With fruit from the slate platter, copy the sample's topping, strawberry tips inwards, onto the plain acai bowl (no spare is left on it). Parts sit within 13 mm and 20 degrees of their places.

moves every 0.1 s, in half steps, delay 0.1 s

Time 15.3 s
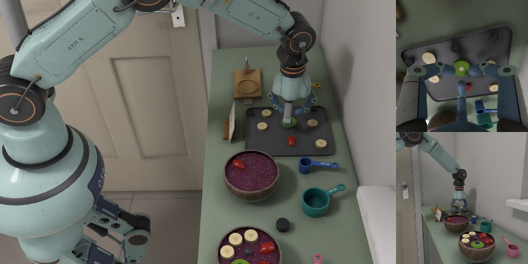C546 R540692443500600500569500427028t500478633i519511633m480511632e468581430

R499514498
R499520498
R500522500
R500520500
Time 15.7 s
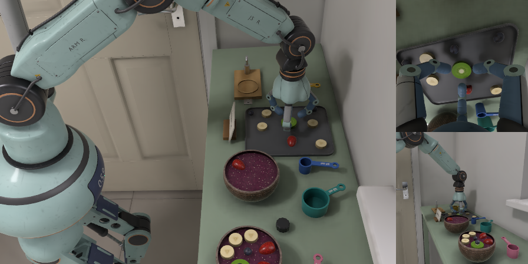C546 R540695443500600500569500427045t500469633i527516633m474516633e469583430

R498516501
R499512498
R500508500
hold
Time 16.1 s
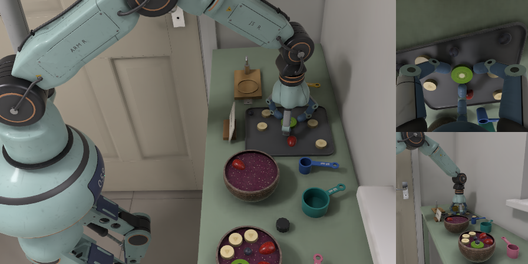C546 R540698443500600500569500427046t500469633i527516633m473516633e470585430

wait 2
Rt500504500i495497500m504497500
hold
Rt500503500m504497500
Rt500505500i495497500m504497500
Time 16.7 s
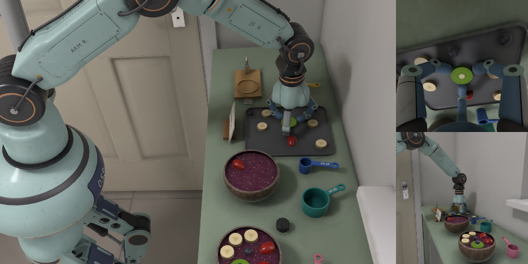C546 R540698443500600500569500427039t500472633i524514633m476514633e470585430

Rt500505500i499500500m501500500
Rt500501500i498499499m502499499
Rt500501498i496497497m504498497
hold
R499488498
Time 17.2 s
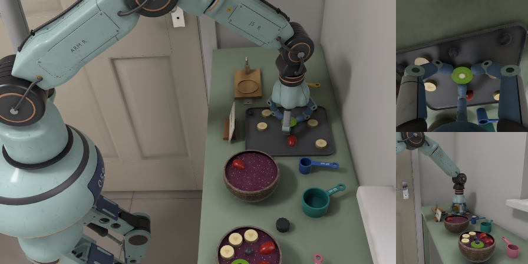C546 R540698443500600500569500427036t500473633i522513633m478513632e470585430

R498466497t500502499i497499498m503498499
R492442486501504497500
R479424466505512497500i497499499
R464422442507518496500
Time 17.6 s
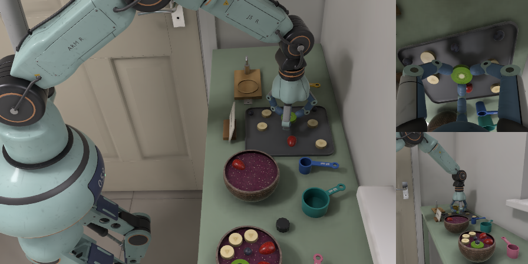C546 R539689441501600501567500426035t500473632i522512632m478512632e464576428

R452442422510518496500
R446466409510518496500
R444482403508520497500
R444492403508520497500
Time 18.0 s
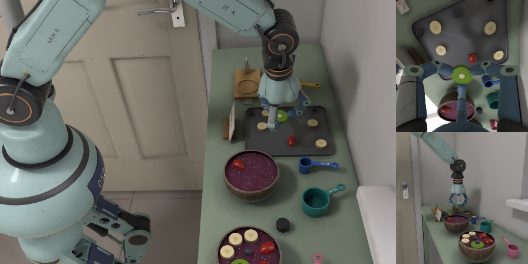C546 R529678424505600507556503417035t500473632i521512632m478512632e454563418

R442498402508518497500
R449500414509516499500
R459500429509518499500
R473502453506514499500
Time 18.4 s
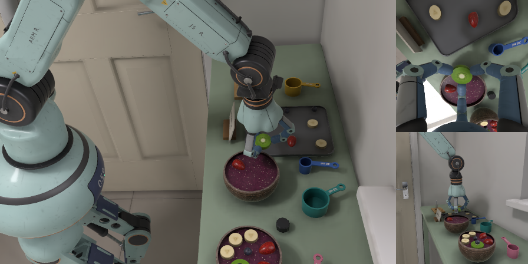C546 R517678404508599513544508411035t500474632i521512632m478512632e447557409

R486500478
hold
hold
hold
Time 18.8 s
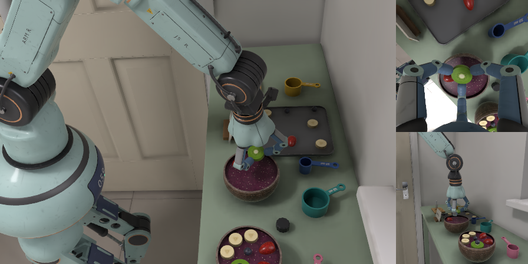C546 R515678400510598515540510409034t500474632i521512632m478512632e446557408

R503522501
R506540501
R506536499
R502522499
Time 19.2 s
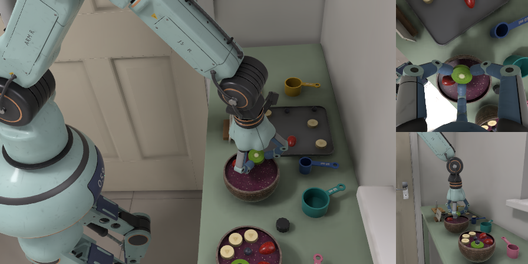C546 R516683400509598515540510409034t500474632i521512632m478512632e449560407

R500510500500502500500
hold
hold
Ri498499500m501499500
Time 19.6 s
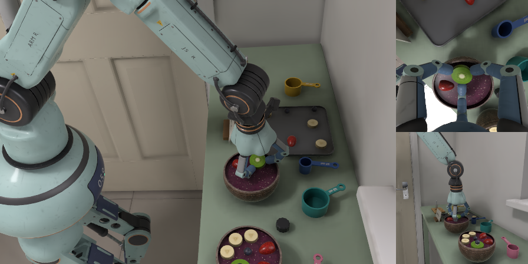C546 R516685400509599514540510409034t500474632i521512632m479512632e450560407

Rt500501500i499500500m501500500
Rt500499500i501501500m499501500
Rt500497500i502501499m497501500
hold
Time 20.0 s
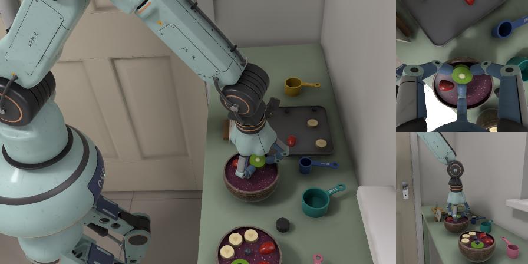C546 R516685400509599514540510409035t500474632i522513633m478513632e450560407

Rm498501500
R500498500
R501484502t500498501
R506468506500502500500
